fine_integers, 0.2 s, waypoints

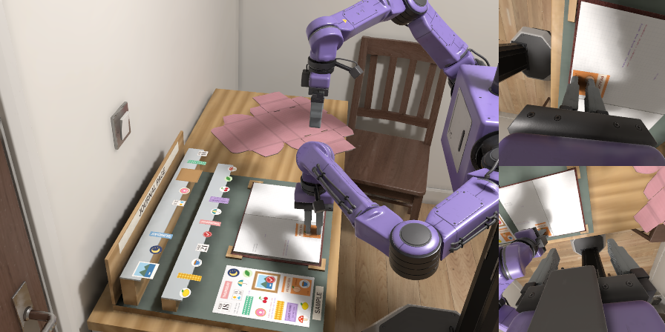R 489 10 276, 0 0 -100, 0 -100 0, 94. L 463 190 42, -7 1 -100, 100 0 -7, 16. Base. Camera 455 1256 919, 14 -82 -55, -98 -18 2
48891,994,27562,-31409,22,-2,9400,46286,18975,4218,-21838,-21826,654,1638,0,0,0

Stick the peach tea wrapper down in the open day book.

48899,1015,27577,-31410,24,-1,9400,47656,19016,4635,-21815,-21814,683,1639,2,0,1
